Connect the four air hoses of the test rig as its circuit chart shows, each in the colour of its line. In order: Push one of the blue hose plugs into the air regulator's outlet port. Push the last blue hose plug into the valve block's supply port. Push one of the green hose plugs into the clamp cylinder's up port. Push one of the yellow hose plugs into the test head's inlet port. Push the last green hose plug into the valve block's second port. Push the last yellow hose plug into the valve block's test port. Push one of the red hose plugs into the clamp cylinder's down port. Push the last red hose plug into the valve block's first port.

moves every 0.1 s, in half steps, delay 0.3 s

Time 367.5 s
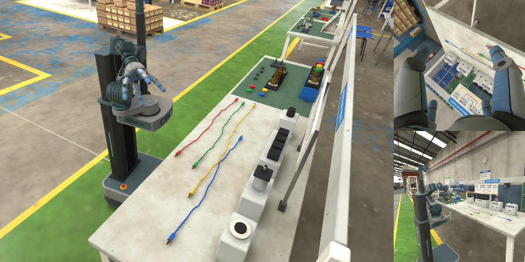C536 R455643512546551427585500553161t500407658i593500658m500593658r407500658e426637618

hold
R500494500
R500480500e500482500
R500464500e500464500
R500454500e500454500
R500450500e497452500
R500452500e499454498
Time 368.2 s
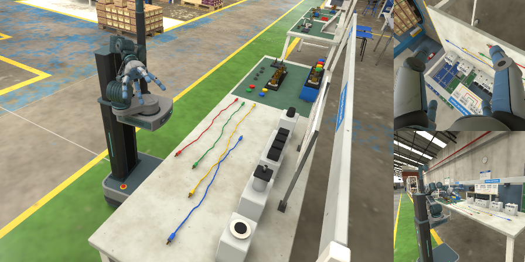C536 R455638512546551427585500553161t500407658i593500658m500593658r407500658e426633618

R500462500e503460500
R500478500e505472504
hold
hold
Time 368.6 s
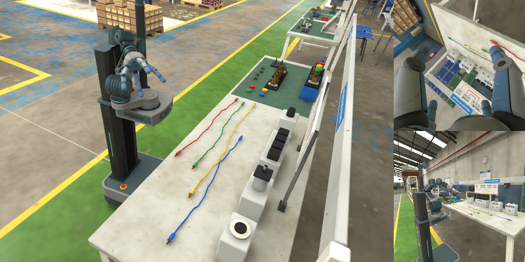C536 R455628512546551427585500553161t500407658i593500658m500593658r407500658e426623618

hold
hold
hold
B500500497
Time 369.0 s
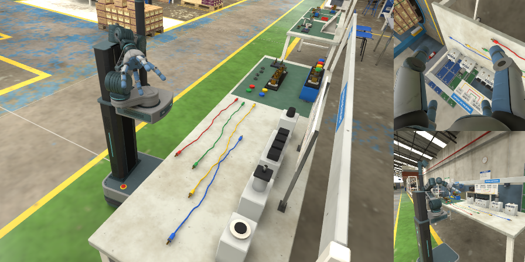C536 R455628512546551427585500553161t500407658i593500658m500593658r407500658e426622618

B500500489
B499500477
B498500466
R497500500 B498500456
B498500448
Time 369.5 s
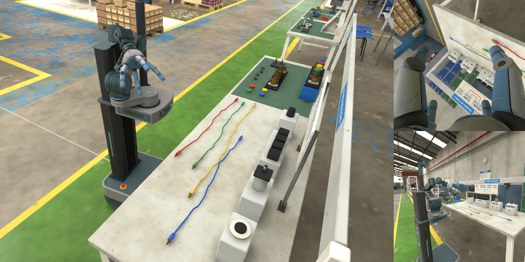C536 R452628511544551426586500551161t500407658i593500658m500593658r407500658e427622618

B498500441
B498500435
B497500429
B497500425
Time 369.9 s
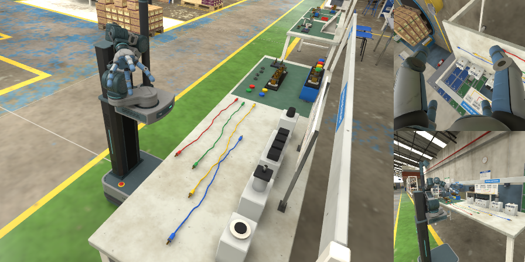C536 R438628509531551420593500536161t500407658i593500658m500593658r407500658e429622619

B497500424
B497500423
B497500424
B497500427
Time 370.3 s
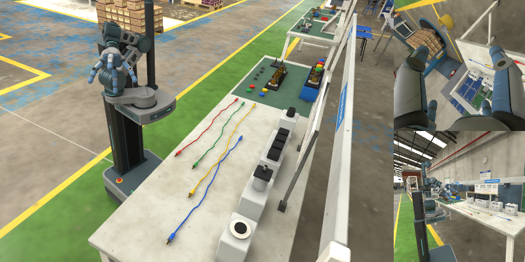C536 R416628510512551415599500514161t500407658i593500658m500593658r407500658e433622619

B497500432
B497500437
B498500444
B498500453
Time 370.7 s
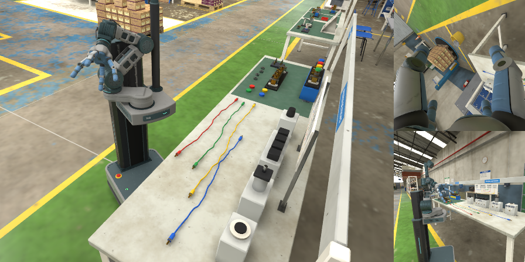C536 R396628516493551414600500492161t500407658i593500658m500593658r407500658e437622618

B498500463
B499500473
B500500483
R502500496
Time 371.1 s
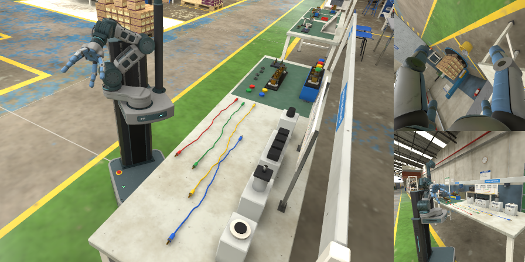C536 R383628523480551416597500477161t500407658i593500658m500593658r407500658e439622617

B506500507
R500500500 B516500523
B527501539
B537502552
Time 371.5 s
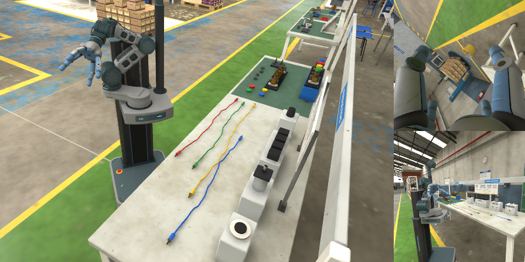C536 R381628524477551417596500474161t500407658i593500658m500593658r407500658e440622617

R502500498 B544503560
B549503565
R502500499 B552503568
B553504569
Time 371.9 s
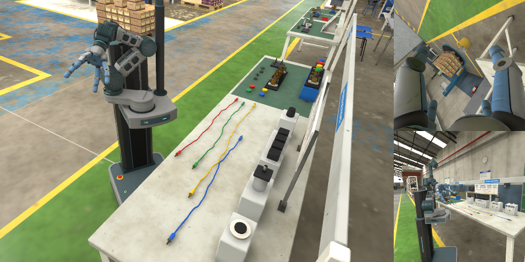C536 R401628503491551414599500489161t500407658i593500658m500593658r407500658e445622604

B550503567
B545503558
B538502548
B529502536
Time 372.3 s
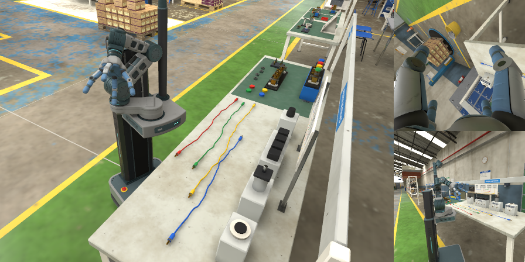C536 R429628481507551414600500508161t500407658i593500658m500593658r407500658e452622591

B518501522
B507501508
R495498504
R496500502
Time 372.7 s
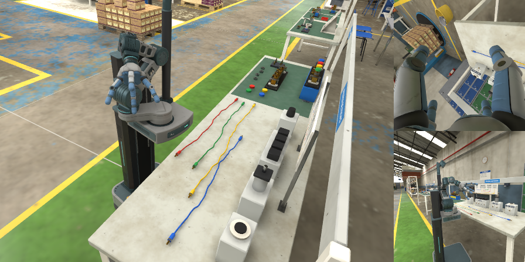C536 R454628468519551416598500522161t500407658i593500658m500593658r407500658e462622579

hold
hold
hold
hold
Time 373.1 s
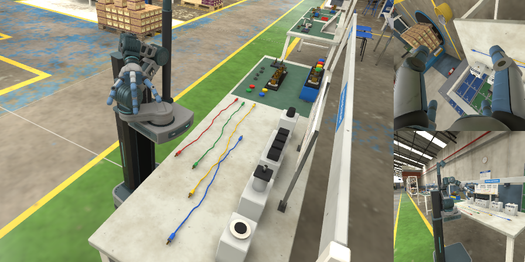C536 R454628469519551416598500522161t500407658i593500658m500593658r407500658e462622579

hold
R500502471t500512500i488500500m500488500r512500500 B500500500
R503506445502500501500
R531520432507498507500t500511499i489500499m500489499r511500499
R560530441517496514500t500510499i490500499m500490499r510500499
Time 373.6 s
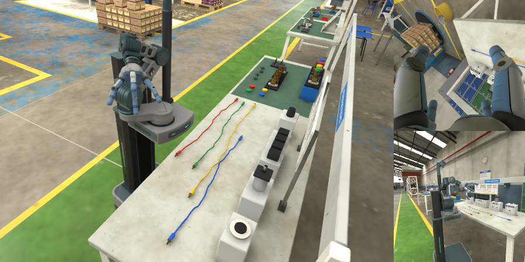C536 R454628468519551416597500522161t500407658i593500658m500593658r407500658e462622577

R586534468528492523500t500512500i489500500m500489500r511500500
R594536495536490529500t500513500i488500500m500488500r512500500
R595536515541484529500t500513500i488500500m500488500r512500500
R596536525542478528500t500512500i488500500m500488500r512500500
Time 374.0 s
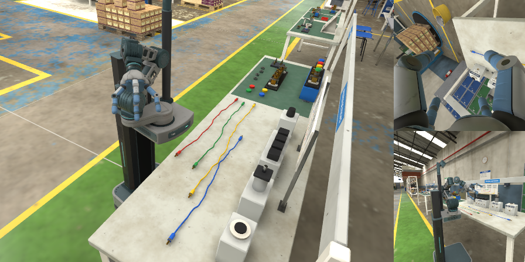C536 R459632457518557420597503524139t500422657i579500657m500579657r421500657e464622567

R596538532541472525500t500512500i488500500m500488500r512500500
R598540536540468519500t500512500i488500500m500488500r512500500
R600540542534464513500t500512500i488500500m500488500r512500500
R598542543528460512500t500512500i488500500m500488500r512500500
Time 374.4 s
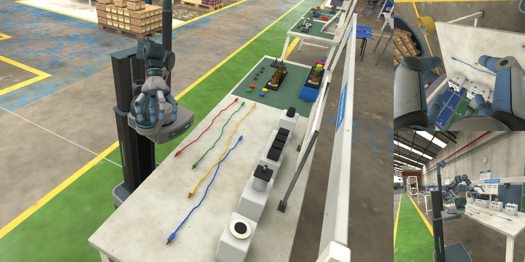C536 R479640459511580441592515537108t500438657i565500658m500565658r435500658e474619557

R598544548517458507500t500512500i488500500m500488500r512500500
R600544552508458503500t500512500i488500500m500488500r512500500
R596544554500458500500t500505500i488500500m500487500r513500500
R596544554496456499500t500504500i494500500m500494500r506500500
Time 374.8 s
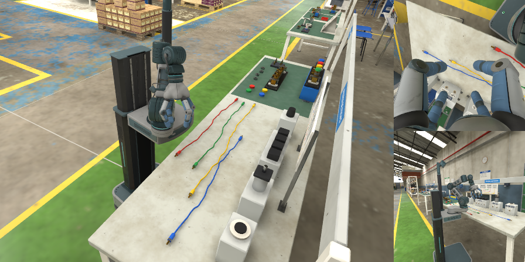C536 R502650469512594468574512566075t500455657i549500658m500549658r451500658e482612552

R596544554492456497500i494500500m500495500r505500500
R587542553493460496500t500508498i489500497m500489497r511500497
R561530538493472496500t500501500i498500500m500498500r502500500
R536518521495482497500
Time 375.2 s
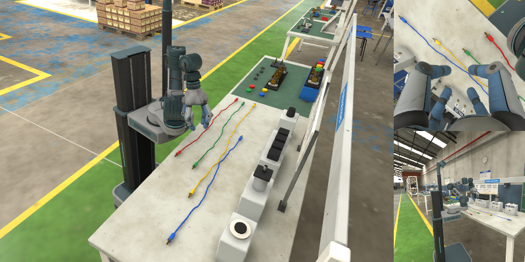C536 R523660481521594473550513586055t500464657i538500658m500537658r463500658e491615563

R522512514497488498500i503500501r497500501
R520510513497490498500
R520510513498492499500
R523510513498492499500
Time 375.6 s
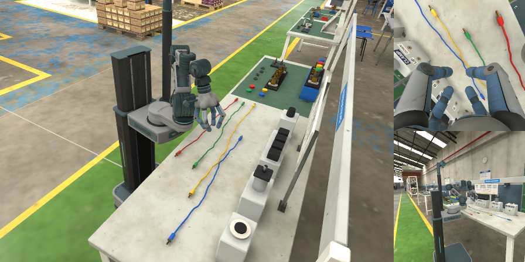C536 R535666488528592474533516593049t500466657i534500657m500534657r466500657e491616569

R521510512497492498500e510496514
R520510513497490498500e559492527
R530514520497486498500e579476533
R551526531494480501500e523456527
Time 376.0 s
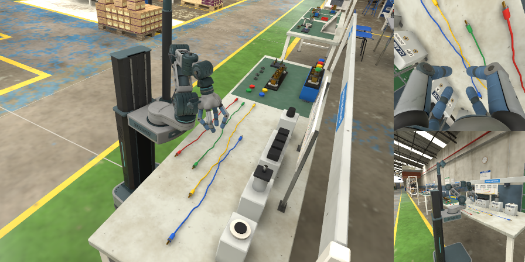C536 R540668491530592475527517595050t500466657i534500657m500535658r466500657e492615572

R565536543494474506500e462450506
R574542551498470513500e450442463
R585548553502468523500e482438426
R591554555508468532500
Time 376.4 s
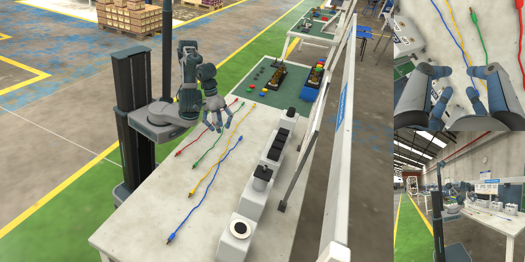C536 R547671495533591476518519596050t500466657i534500657m500535658r466500657e500610577

R591556558515468536500
R586562554517470535500
R578568549517474535500
R557562537513484523500
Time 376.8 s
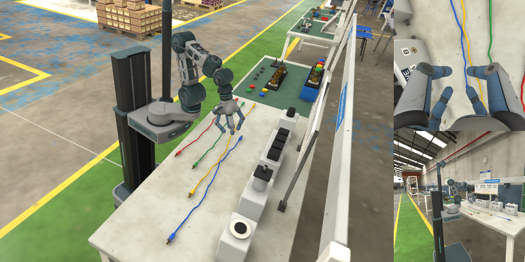C536 R565683508520597487489516598050t500466657i534500657m500535658r466500657e503595558

R533552522508494510500
R512530510
R503512502
R500502500
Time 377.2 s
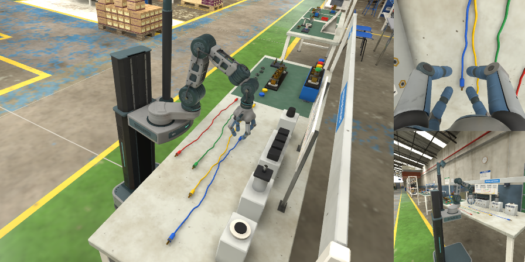C536 R579697517500600500472500596050t500466657i534500657m500535658r466500657e524596546

hold
hold
hold
R489518505t500505500i495500500m500495500r505500500
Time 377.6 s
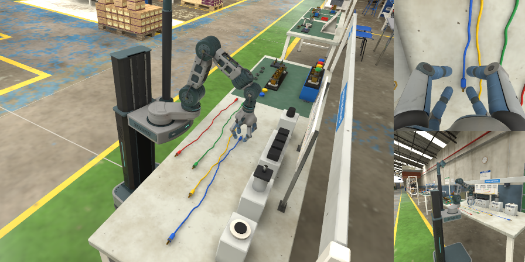C536 R580699518500600500472500596050t500466657i534500657m500535658r466500657e525597545

R481538511500502500500
R486542510t500505500i495500500m500495500r505500500
R495534504t500505500i495500500m500495500r505500500
R500518500t500504499i494500498m500494498r506500498
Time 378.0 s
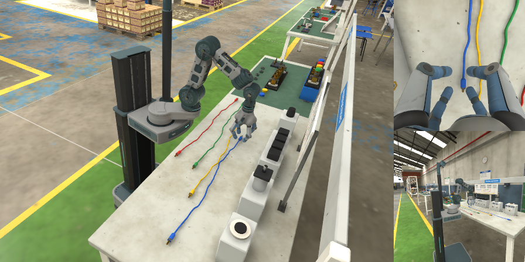C536 R579701519500600500472500596049t500466657i533500657m500534658r467500657e525597545

Rt500517493i475500488m500474488r525500488
R500500500t500506497i491500496m500490496r509500496
Rt500514493i479500489m500479489r521500489
Rt500492504i512500506m500512506r488500506
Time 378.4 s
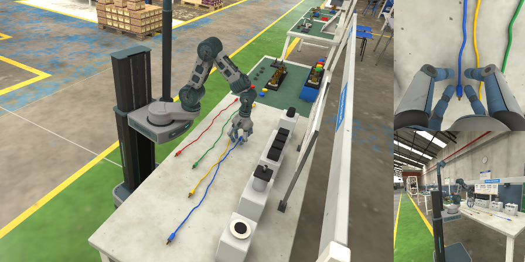C536 R578708520500600500472500596033t500474657i525500656m500526657r475500656e527597544

R500502500t500491505i513500507r487500507
R500506500
R500508500
R498508499
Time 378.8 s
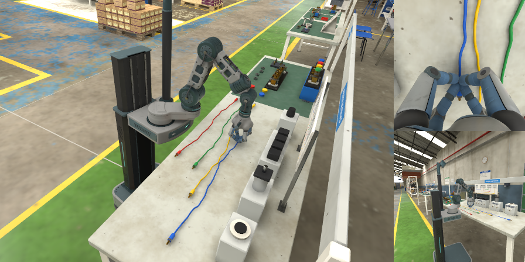C536 R578708520500600500472500596015t500481654i515500653m500515653r485500653e527597544

R497506501
R500506500
R500506500
R500508500
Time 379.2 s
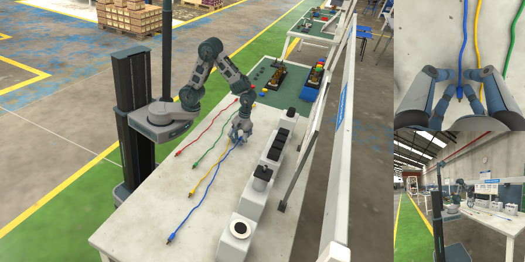C536 R577710520500600500472500596031t500475657i525500657m500525657r475500657e528598544

R500500500i501500500r499500500
hold
hold
hold
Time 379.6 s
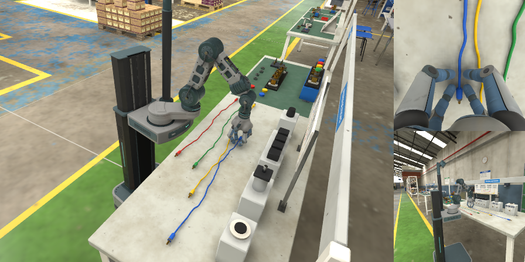C536 R577710520500600500473500596031t500475657i525500657m500525657r475500657e529598544

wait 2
R502504501t500499500
R501506503t500505500i495500500m500496500r505500500
hold
R501506503m500496500
Rt500505500i496500500m500496500r505500500
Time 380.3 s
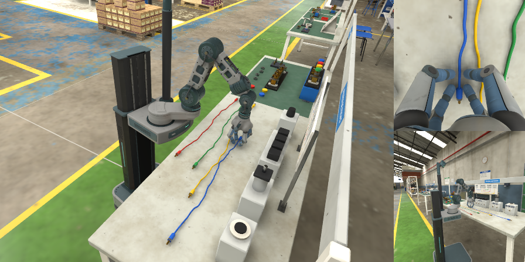C536 R578710520500600500473500596031t500475657i526500657m500525657r475500657e529598544

Rt500505500i496500500m500496500r505500500
Rt500505500i496500500m500496500r505500500
R499506502499500502500t500505500i496500500m500496500r505500500
Rt500505500i496500500m500496500r505500500
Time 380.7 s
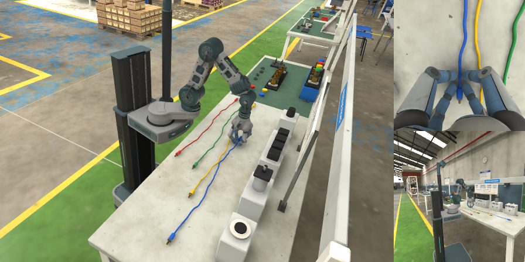C536 R578710520500600500473500596020t500481657i520500657m500520657r480500657e529598544

Rt500505500i496500500m500496500r505500500
Rt500506500i495500500m500495500r505500500
Rt500506499i494500499m500494499r506500499
Rt500502499i493500499m500493499r507500499
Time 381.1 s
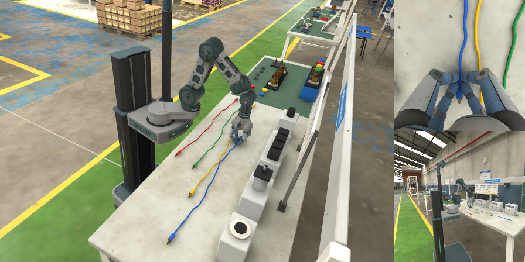C536 R578710520500600499473501596012t500486658i517500658m500517657r484500658e529598544

Ri492500499m500497499r508500499
Rt500512494i485500492m500485492r515500492
Rt500527483i462500473m500463473r537500472
Rt500539469i448500448m500448449r551500447
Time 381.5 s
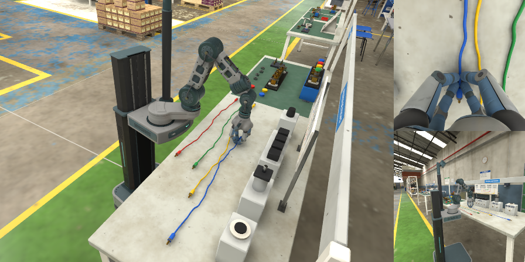C536 R578710520500600499473501596010t500487659i516500659m500516659r486500659e529598544

Rt500542463i446500439m500446441r554500439
Rt500541464i446500440m500447442r553500440
hold
R499502502
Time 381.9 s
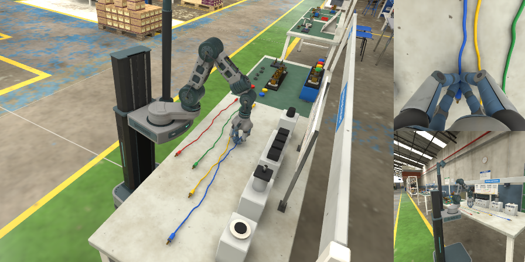C536 R578710520500600499473501596004t500490658i514500659m500513657r488500658e529598544

R499494502
R499480502t500539466
R500466500t500535471i449500449m500451451r550500449
R500474500t500531476i453500458m500455460r545500458
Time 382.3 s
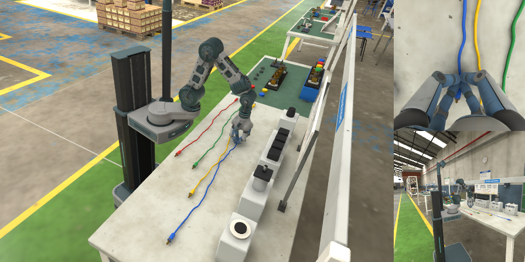C536 R578710520499600499473501596002t500492657i514500659m500513657r489500658e529598544

Rt500527481i459500467m500461469r540500467
Rt500522486i465500475m500467477r533500475
Rt500520487i468500477m500470479r531500478
R502496501501500498500
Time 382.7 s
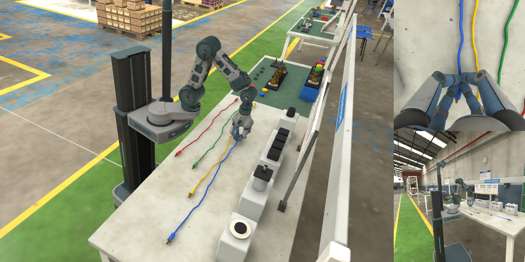C536 R578705520500600499473501596002t500492657i514500659m500513657r488500658e525597546

R503482509502504494500
R507466519502510487500
R511462534503520473500
R516468544506530466500
